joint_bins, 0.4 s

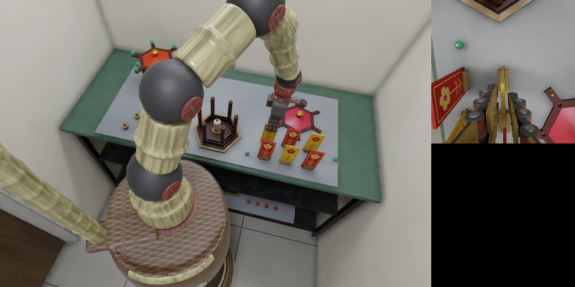R joints 55 22 39 89 0 31 -121, 343 -450 140, -1 0 -100, 91 -41 -1, 13. Torso joints 344. Base. Camera -259 -82 1039, 52 -11 -84, -19 -98 2

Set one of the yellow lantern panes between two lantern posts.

128 129 128 128 128 129 128 1 128 128 128 128
